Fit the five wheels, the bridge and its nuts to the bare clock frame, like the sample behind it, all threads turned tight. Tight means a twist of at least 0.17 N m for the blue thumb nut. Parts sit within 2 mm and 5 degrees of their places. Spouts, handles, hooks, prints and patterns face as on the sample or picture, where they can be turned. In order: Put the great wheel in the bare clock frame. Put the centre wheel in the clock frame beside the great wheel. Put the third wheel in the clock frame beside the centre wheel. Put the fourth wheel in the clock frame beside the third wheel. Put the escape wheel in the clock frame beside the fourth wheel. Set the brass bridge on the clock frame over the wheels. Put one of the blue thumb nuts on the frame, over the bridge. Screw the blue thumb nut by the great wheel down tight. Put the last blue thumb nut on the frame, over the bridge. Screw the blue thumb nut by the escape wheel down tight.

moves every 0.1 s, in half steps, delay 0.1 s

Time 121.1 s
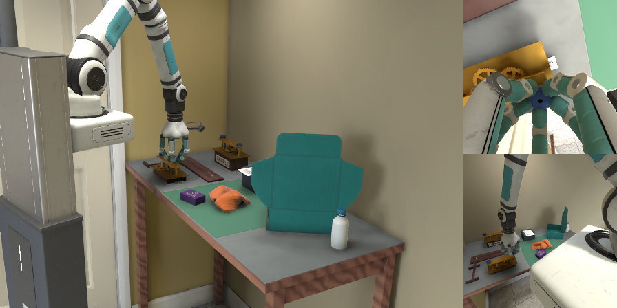C517 R451650700500600500430500428020t500483646i517495645m511515646r489514645l484494645e426498658

R502500496
R504500496
hold
hold
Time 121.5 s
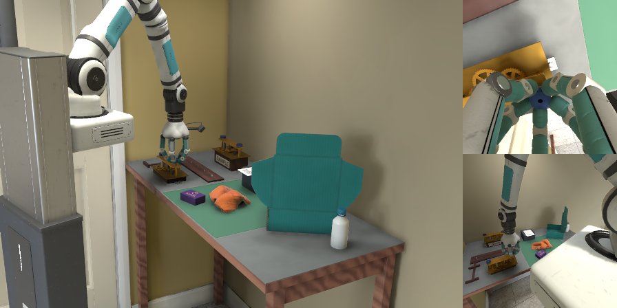C517 R452650699500600500430500428020t500483646i517494646m511515646r490515646l484495646e427498658

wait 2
R498500496
R500502496
R500504498t501509495
R500506498
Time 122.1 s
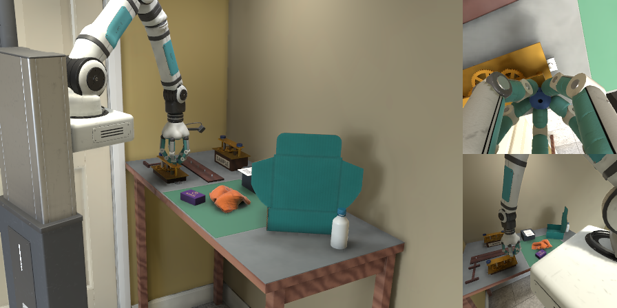C517 R452651699500600500430500428020t500483646i517494646m511515646r490515646l484495646e427498659

R500506496t501509495i494502496
R500506496
R498506496
hold
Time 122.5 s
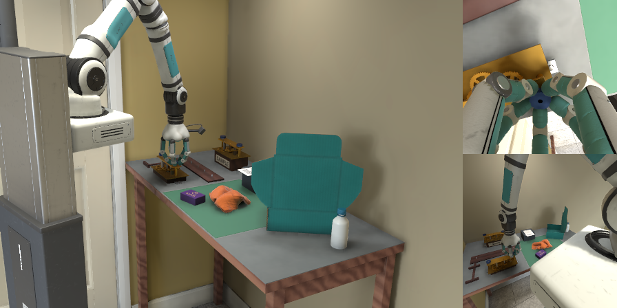C517 R452653699500600500430500428020t500483646i517494645m511515645r490515646l484495646e428499660

R498500496
hold
hold
R500498496498522500500t501510495i493503497m494491495r503492496l508503496
R500498496498548500500t501510495l509503495
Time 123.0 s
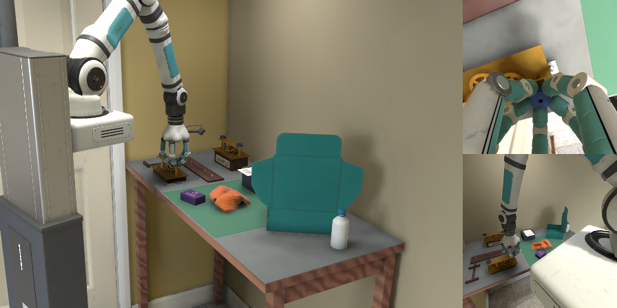C517 R452653700500600500426500433020t500483646i517494645m511515645r490514646l484495646e428500660

R498498496500576500500t501510495
R498498494500596500500t501510495r504492496
R500498494500604500500
R498498496500606500500
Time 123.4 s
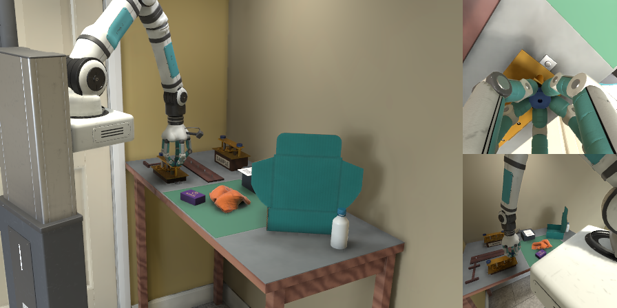C517 R452653699500600500400500492020t500483646i516495645m511515646r489514646l484495646e428500660

R498498496500606500500
R498498496500606500500
R498498496500606500500
R498498496500606500500
